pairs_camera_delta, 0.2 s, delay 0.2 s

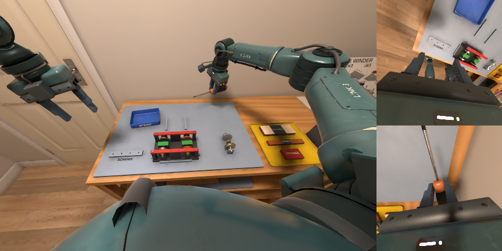R 131 -188 665, -5 54 84, -42 -78 47, 26. L -326 -40 376, 16 63 76, 94 -34 8, 70. Base. Head -18 47. Camera 498, 0 -68 -73

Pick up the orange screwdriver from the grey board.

R: position x=-70 y=+38 z=-72 rotation rx=-3.0 ry=-39.2 rz=-32.4 grip=-26 | L: position x=+38 y=-13 z=-17 rotation rx=+2.8 ry=+6.0 rz=-5.7 | base forward=+0 left=+0 turn_left=+0.0 | head pan=+0.1 tilt=+0.0
